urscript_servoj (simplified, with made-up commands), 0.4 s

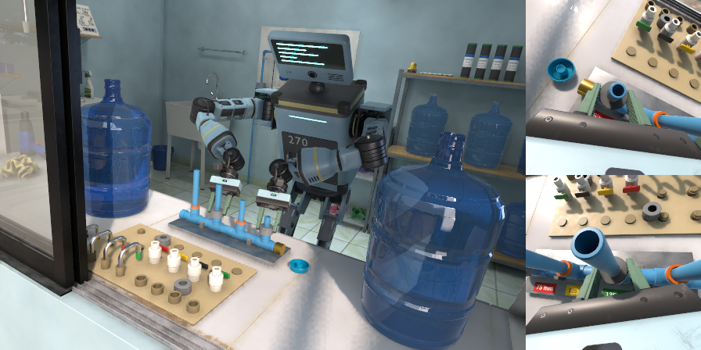R joints 114 30 -116 100 37 -49 84, 610 -105 95, 65 17 -74, 26 -97 0, 45. L joints 109 18 -110 93 40 -76 106, 609 95 94, 64 17 -75, 27 -96 1, 45. Torso joints 427. Base. Camera 1599 603 608, -84 -46 -29, -50 86 10
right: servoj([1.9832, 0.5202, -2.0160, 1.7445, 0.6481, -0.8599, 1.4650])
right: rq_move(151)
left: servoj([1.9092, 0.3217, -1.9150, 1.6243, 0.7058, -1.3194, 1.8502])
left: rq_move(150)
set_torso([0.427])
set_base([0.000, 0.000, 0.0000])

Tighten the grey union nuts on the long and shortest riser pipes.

right: servoj([1.8848, 0.2618, -1.8813, 1.5338, 0.7526, -1.4561, 1.9622])
right: rq_move(175)
left: servoj([2.0159, 0.5441, -2.0609, 1.7220, 0.7221, -0.6599, 1.2668])
left: rq_move(173)
set_base([0.000, 0.000, -0.0005])
